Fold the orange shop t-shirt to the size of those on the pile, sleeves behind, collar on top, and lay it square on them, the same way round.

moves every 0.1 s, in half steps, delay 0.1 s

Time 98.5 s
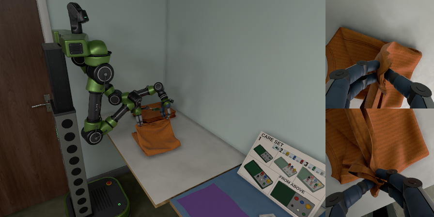C525 R465686583519598496525491403000t500486643i512501646m488503646e401667517 L512686612508599487562485423001t500510645i512492644m488492644e413653628

R475540538488482501500 L478542541494516492500
R475542538488482501500 L478542538495514494500
R476542535488482501500 L479542535494514495500
R476542532490482503500 L480542534494514495500
R479540530490482503500 L482542533494514492500
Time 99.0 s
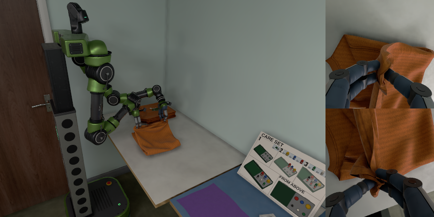C525 R460695591519598490537483409000t500487643i512501646m488503646e406668517 L508695620511598482552479417001t500510645i512492644m488492644e408656632

R481542528490484503500 L482542530494512492500
R481542528490484503500 L481542528494512492500
R481544528490484503500 L481544528495512494500
R482546526489484505500 L483544527495512494500
R483548524489484505500 L484546526497512492500
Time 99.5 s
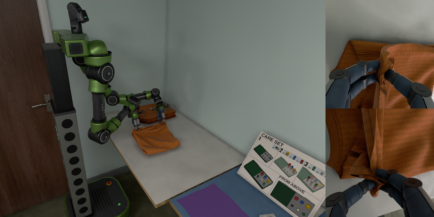C525 R457704597519597484548477415000t500487643i512501646m488503646e410669520 L505704627514596477543473414001t500510645i512492644m488492644e405657635

R483548524489486505500 L485548523497512492500
R486546522491486504500 L485546521497512492500
R489532515 L488532514496508495500
R493516507497494502500 L493516507
hold
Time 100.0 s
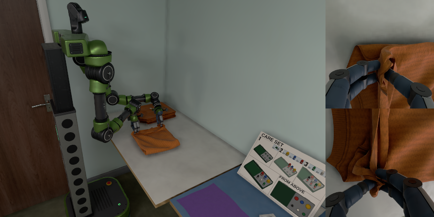C525 R454713601517596479556473422000t500487643i512501646m488503646e414670524 L502713631516595473535469412001t500510645i512493644m488492644e404658638

hold
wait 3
L499498498
L500498497
hold
hold
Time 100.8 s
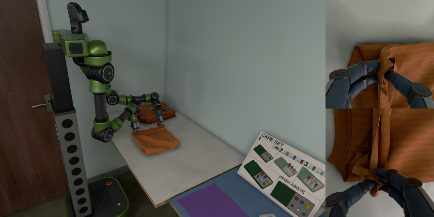C525 R454714602517596479557473423000t500487643i512501646m488503646e414670525 L502713631516595473534469412001t500510645i512493644m488492644e404658638

hold
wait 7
R497504502 L495502506
R495506506 L491506511
R491510509 L487510517
R491510509 L487510517
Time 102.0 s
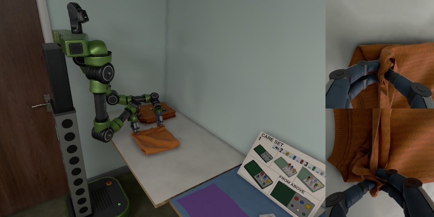C525 R454714602517596479557473423000t500487643i512501646m488503646e414670525 L502714632516595473534469412001t500510645i512493644m488492644e404658638

L491508511
hold
R498500501
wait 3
Rt500522488i500482489m500480488 L497498500t500508500i500490503m500490503
Rt500509495i500497496m500495495 Lt500519500i500478503m500479503
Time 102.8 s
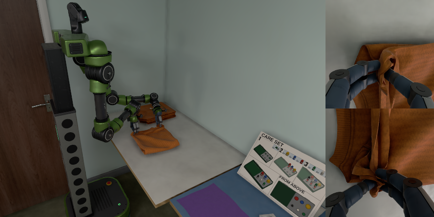C525 R453715603517596479557473423000t500487643i512501646m488503646e414670526 L500716634516595473534469412001t500510645i512493644m488492644e403658639

Rt500485502i500523502m500522501 Lt500531499i500466503m500466503
Rt500469503i500539502m500539501 Lt500531499i500468501m500468501
Rt500464503i500538501m500540500 Lt500521500
Rt500476501i500529499m500528499 Lt500509500i500490499m500490499
Rt500490500i500514499m500512499 Li500497500m500497500
